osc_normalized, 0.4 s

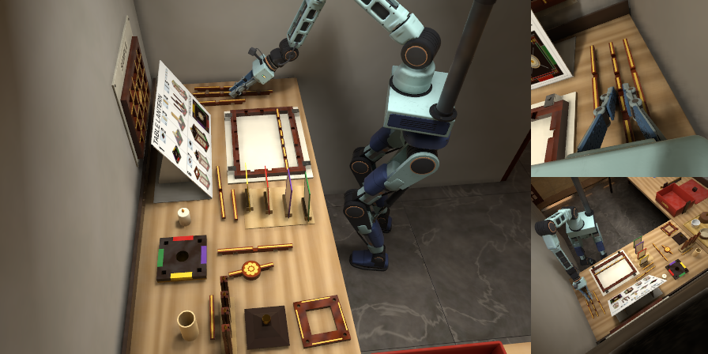R 693 0 25, 73 24 -64, 31 -95 -2, 17. Base. Camera 203 1422 1173, 16 -65 -74, -97 -24 0

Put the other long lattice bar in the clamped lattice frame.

[0.000, 0.000, 0.000, 0.000, 0.000, 0.000, 1.00, 0.000, 0.000, 0.000]
